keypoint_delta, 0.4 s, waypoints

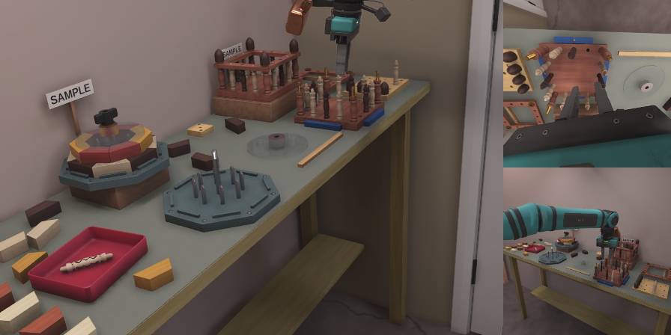R 181 332 1271, -11 99 3, -34 -1 -94, 28. Camera 1324, -4 41 91, 100 9 0

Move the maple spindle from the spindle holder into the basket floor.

R592502624528500494513501501
